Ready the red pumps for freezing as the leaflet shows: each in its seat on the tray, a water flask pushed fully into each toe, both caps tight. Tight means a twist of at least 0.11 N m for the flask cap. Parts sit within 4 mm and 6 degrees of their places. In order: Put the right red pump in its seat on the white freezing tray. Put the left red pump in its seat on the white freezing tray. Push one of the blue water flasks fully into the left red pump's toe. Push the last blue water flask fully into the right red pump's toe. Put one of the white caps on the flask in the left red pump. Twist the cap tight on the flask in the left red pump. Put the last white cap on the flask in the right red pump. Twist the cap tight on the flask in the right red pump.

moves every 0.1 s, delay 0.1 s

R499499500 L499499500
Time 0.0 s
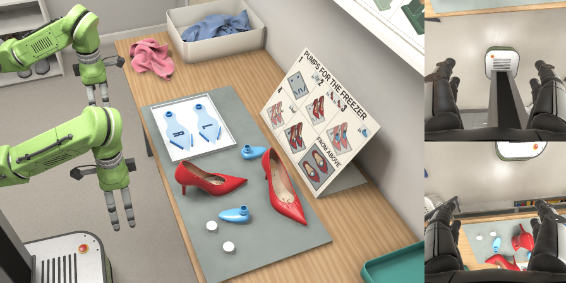C546 R442706399500600500475500597126t518426647i518574647m482574647r482426647e369667390 L417694480500600500526500403126t518574647i518426647m482426647r482574647e345659485

B503498500
B509493500
B519486500
B528479500
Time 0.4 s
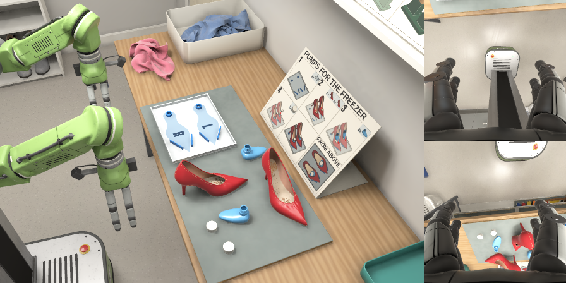C546 R444705398500600500475500597126t518426647i518574647m482574647r482426647e373667389 L419693479500600500526500403126t518574647i518426647m482426647r482574647e349659483

B537472500
L506502497 B544467501
B550463501
B554460500
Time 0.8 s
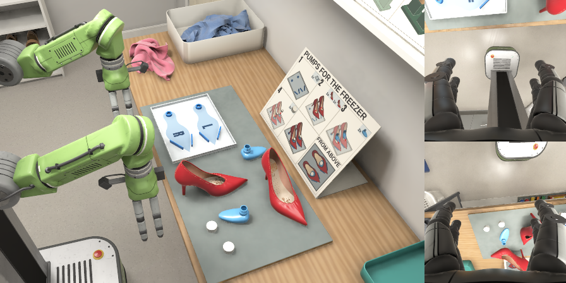C546 R466705389500600500474500597126t518426647i518574647m482574647r482426647e393667381 L440694470500600500526500403126t518574647i518426647m482426647r482574647e369659475

B556458500
B556458501
B555459501
B552461500
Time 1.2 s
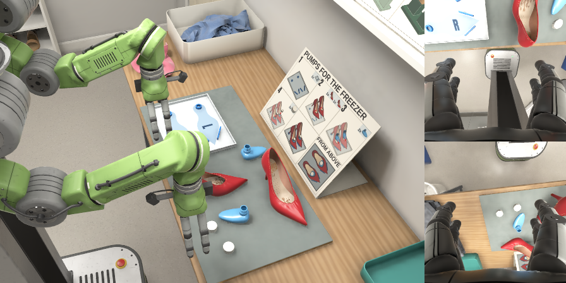C546 R493706379500600500474500597126t518426647i518574647m482574647r482426647e420667370 L467694460500600500526500403126t518574647i518426647m482426647r482574647e395659464

B547465500
B540470500
B532476500
B524482500
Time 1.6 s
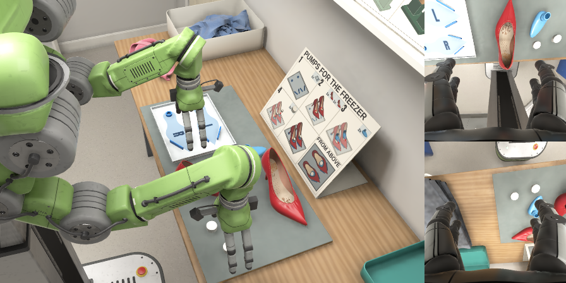C546 R513706371499600500474500597126t518426647i518574647m482574647r482426647e439667362 L488694451499600500526500403126t518574647i518426647m482426647r482574647e415659457

B514490500
hold
hold
hold
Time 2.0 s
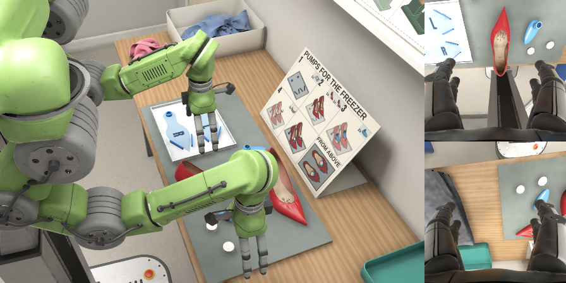C546 R516705369500600500474500597126t518426647i518574647m482574647r482426647e443667361 L491694450500600500526500403126t518574647i518426647m482426647r482574647e418659455

hold
hold
hold
hold
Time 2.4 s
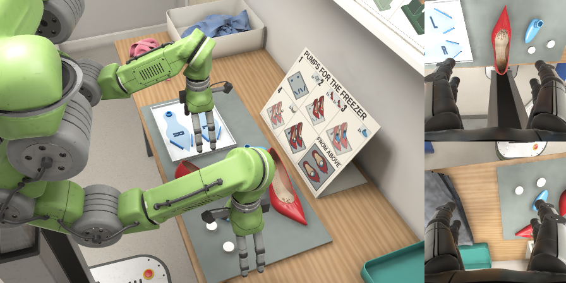C546 R516706370500600500474500597126t518426647i518574647m482574647r482426647e444667361 L491694450500600500526500403126t518574647i518426647m482426647r482574647e419659455

hold
hold
hold
L507501500500492500500t500498500i500502500m500502500r500498500
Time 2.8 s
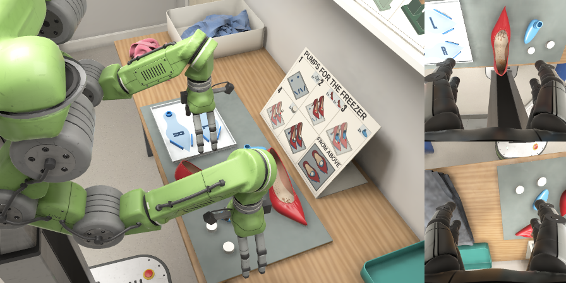C546 R516705370500600500474500597126t518426647i518574647m482574647r482426647e444667361 L491694450500600500526500403126t518574647i518426647m482426647r482574647e419659455

L519504500500482500500t500493500i500507500m500507500r500493500
L531507500500472500500t500488500i500512500m500512500r500488500
L539508500500464500500t500489500i500511500m500511500r500489500
L544509499500459499500t500491500i500511500m500511500r500489500e539504498
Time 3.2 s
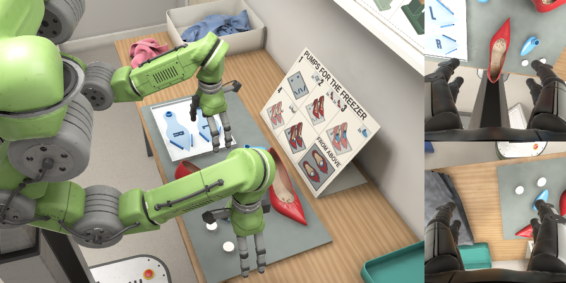C546 R516705370500600500474500597126t518426647i518574647m482574647r482426647e444667361 L502697450499600500558501419110t518563647i518437647m482437647r482563647e431661454

L545510500500458499500t500494500i500511500m500511500r500489500e539501498
L544511500500458498500t500495500i500511500m500511500r500489500
L544511500501457498500t500495500i500511500m500511500r500489500e538500499
L545512499501457498500t500494500i500504500m500504500r500496500
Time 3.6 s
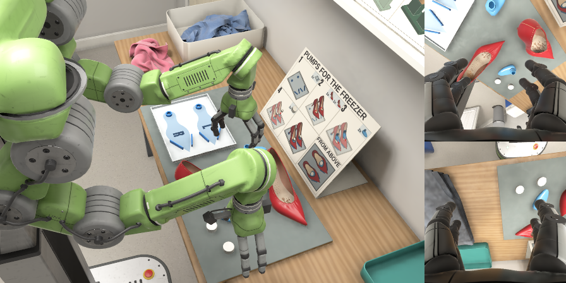C546 R516705370500600500474500597126t518426647i518574647m482574647r482426647e443667361 L523702450498600500596502473088t518555647i518451647m482451647r482549647e448661454

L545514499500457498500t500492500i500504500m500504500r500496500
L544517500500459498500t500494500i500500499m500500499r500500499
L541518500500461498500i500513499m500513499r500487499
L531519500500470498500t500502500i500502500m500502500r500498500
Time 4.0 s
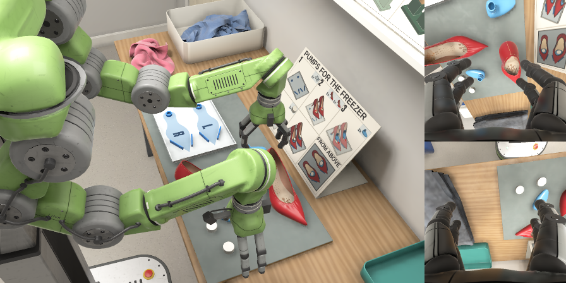C546 R516706370500600500474500597126t518426647i518574647m482574647r482426647e443667361 L541709450498600500596502529075t518548647i518457646m482457646r482543646e464662453

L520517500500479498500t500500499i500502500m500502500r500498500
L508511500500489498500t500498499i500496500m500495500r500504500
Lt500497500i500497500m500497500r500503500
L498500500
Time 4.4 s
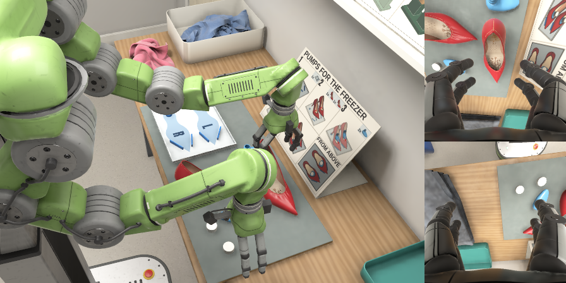C546 R516705370500600500474500597126t518426647i518574647m482574647r482426647e443667361 L544713450499600500591500541076t518547646i518455646m482454646r482545646e468663453

L499499500
L499500501t500499500
L496500507
L491500513
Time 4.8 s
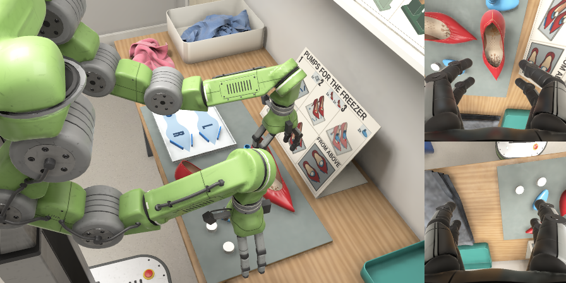C546 R516706369500600500474500597126t518426647i518574647m482574647r482426647e443667361 L544713451500600500591500541076t518546647i518454647m482454647r482546647e468663453

L486500521
L484499526
L485499523
L488500518
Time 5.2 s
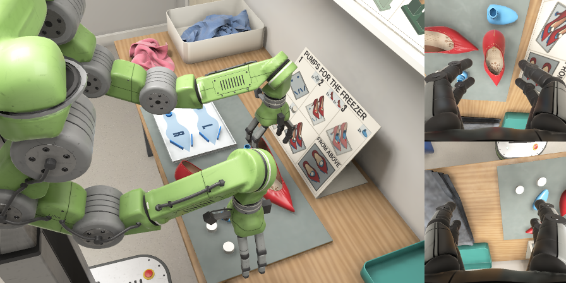C546 R516705370500600500474500597126t518426647i518574647m482574647r482426647e443667361 L538713460501600500591500541076t518546647i518454647m482454647r482546647e463666457

L493500510
hold
hold
hold
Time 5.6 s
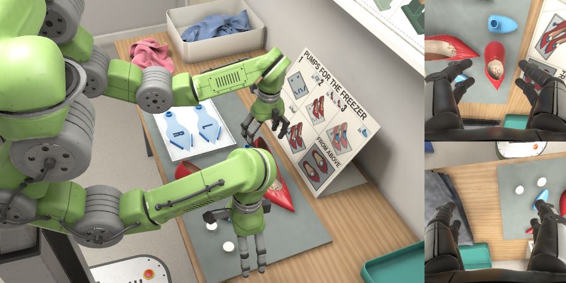C546 R516705370500600500474500597126t518426647i518574647m482574647r482426647e443667361 L537714462500600500591500541076t518546647i518454647m482454647r482546647e462666458

hold
hold
L498499500
L498498500
hold
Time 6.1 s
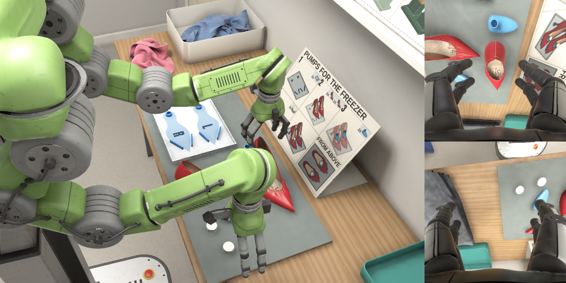C546 R516705370500600500474500597126t518426647i518574647m482574647r482426647e443667361 L537713462500600500591500541076t518546647i518454647m482454647r482546647e462666458

hold
hold
L498512500
L498525501500499500500
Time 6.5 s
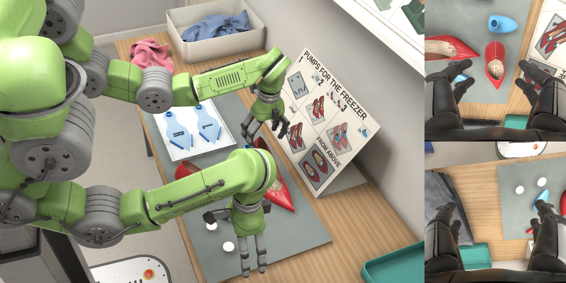C546 R516705370500600500474500597126t518426647i518574647m482574647r482426647e443667361 L537717462500600500591500541076t518546647i518454647m482454647r482546647e461667458

L498536501
L499537501501499500500
L499533500
L499525500t500497500i500503500m500503500r500497500
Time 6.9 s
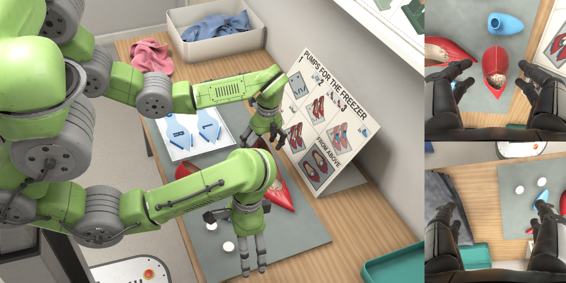C546 R516705370500600500474500597126t518426647i518574647m482574647r482426647e443667361 L537730462499600501591501542076t518546647i518454647m482454647r482546647e460672458

L499515500t500492500i500509500m500509500r500491500
L498508500t500488500i500512500m500512500r500488500
Lt500488500i500512500m500512500r500488500
Lt500488500i500512500m500512500r500488500
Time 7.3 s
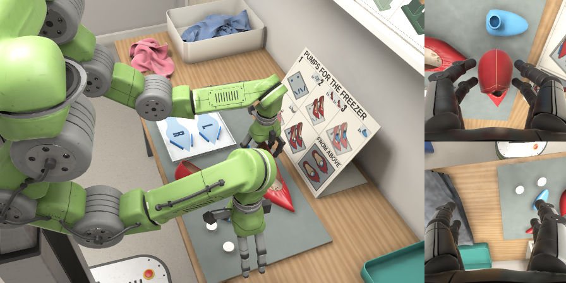C546 R516705370500600500474500597126t518426647i518574647m482574647r482426647e443667361 L537734462499600501591500542052t518534647i518466647m482466647r482535647e460673458

Lt500499500i500501500m500501500r500499500
Lt500491497i500515496m500516496r500484496
Lt500480493i500531489m500532489r500468489
Lt500471489i500541482m500542482r500458482
Li500539484m500541483r500459483
hold
Lm500540484
Lt500474491
L499498500
L499491500
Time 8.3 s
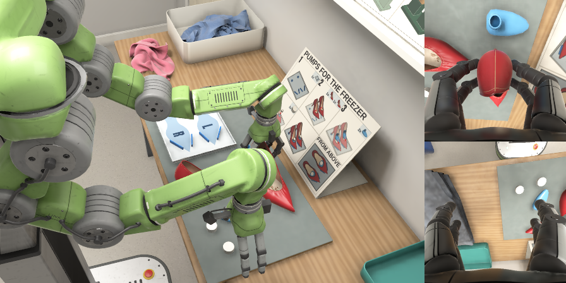C546 R516705370500600500474500597126t518426647i518574647m482574647r482426647e443667361 L537734462500600501591500542046t519531646i518469646m482468646r482532646e460673458

L499483500
L500473500
L499466500
L499466500
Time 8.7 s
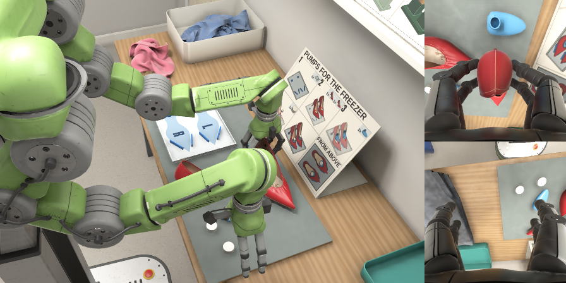C546 R516705370500600500474500597126t518426647i518574647m482574647r482426647e443667361 L537725462500600501591500542046t519530646i518469646m482468646r482532646e460671458

L499473500
L499484500
hold
hold
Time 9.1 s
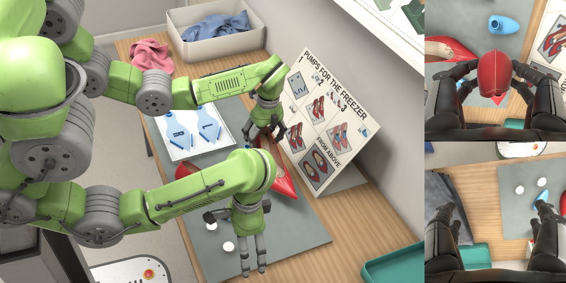C546 R516705370500600500474500597126t518426647i518574647m482574647r482426647e443667361 L537718462500600501591500542046t519530646i518469646m482468646r482532646e461668458

hold
R504489501 L499499500499500500500
R513479502
R531477504
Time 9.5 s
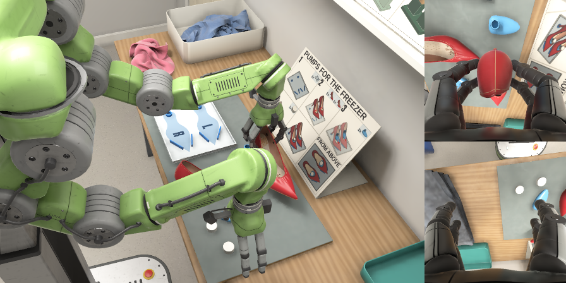C546 R519702370500600500474500597126t518426647i518574647m482574647r482426647e446664361 L537718462499600501591501542046t519530646i518469646m482468646r482532646e461668458

R546483506
R548487506
R539490505
R521493503 L499498500
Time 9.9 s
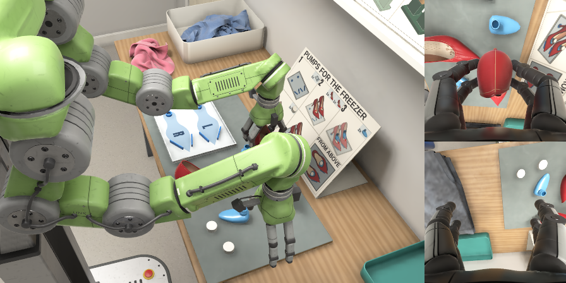C546 R535696372499600500474500597126t518426647i518574647m482574647r482426647e465658363 L537718462499600501591500542046t519530646i518469646m482468646r482532646e461668458

hold
hold
R497499499
B499499500
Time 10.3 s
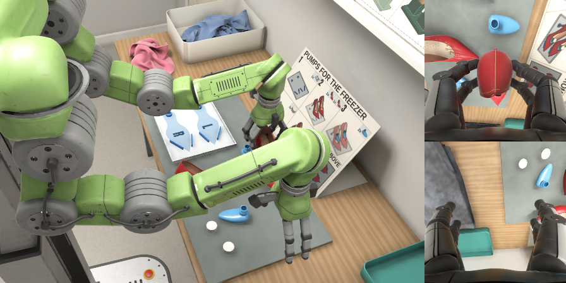C546 R538695372500600500474500597126t518426647i518574647m482574647r482426647e466658364 L537718462499600501591500542046t519530646i518469646m482468646r482532646e461668458

B495492500
B487480500
B478466500
B472458500
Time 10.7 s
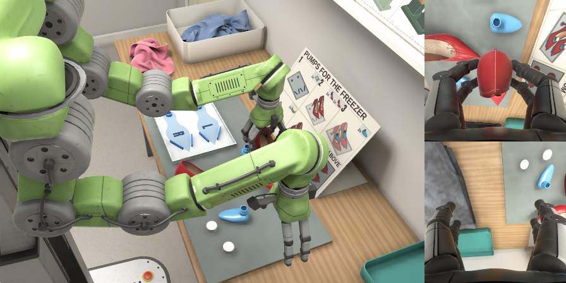C546 R537696369499600499474501597126t518426647i518574647m482574647r482426647e463658355 L536719458499600500591501542046t519530646i518469646m482468646r482532646e458668450

B471456499
R497499495 B474461499
B482473500
B492488500
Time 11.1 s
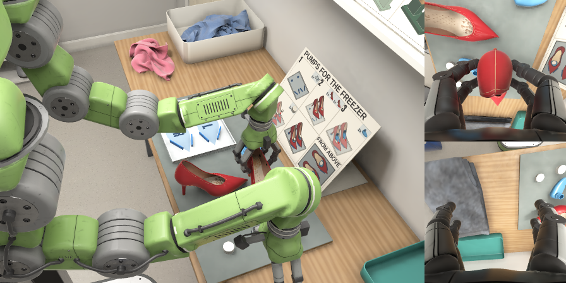C546 R529695345500600501475499597126t518426647i518574647m482574647r482426647e458658337 L528717435500600502591500542046t519530646i518469646m482468646r482532646e453668432

hold
hold
hold
hold
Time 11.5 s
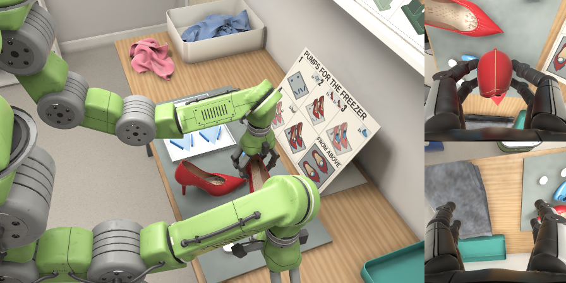C546 R531696348499600499474501597126t518426647i518574647m482574647r482426647e458658337 L529719438499600500591501542046t519530646i518469646m482468646r482532646e453668432

hold
hold
hold
hold
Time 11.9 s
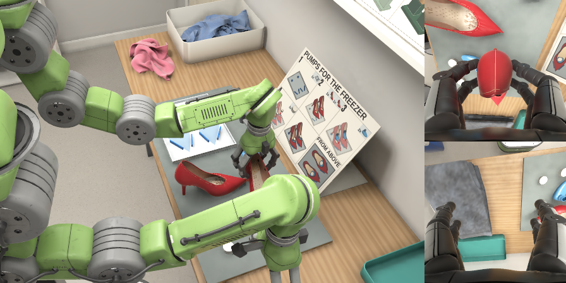C546 R529695345500600500475500597126t518426647i518574647m482574647r482426647e457658337 L528717435499600501591500542046t519530646i518469646m482468646r482532646e452668431

hold
hold
R498499500 L491493508
L483488517
